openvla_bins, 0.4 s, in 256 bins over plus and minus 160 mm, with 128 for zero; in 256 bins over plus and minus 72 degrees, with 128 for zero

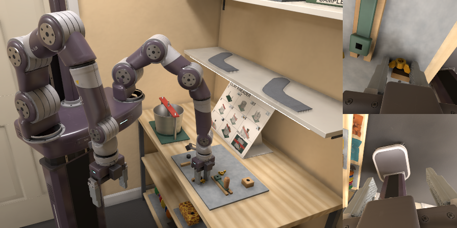R -187 241 895, -1 89 45, -63 35 -69, 94. L 138 296 1316, -1 89 45, -84 24 -49, 40. Base. Camera 882, 1 -89 -45

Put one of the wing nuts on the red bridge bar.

128 128 128 128 128 128 255 128 119 124 128 128 128 1 128 128 128
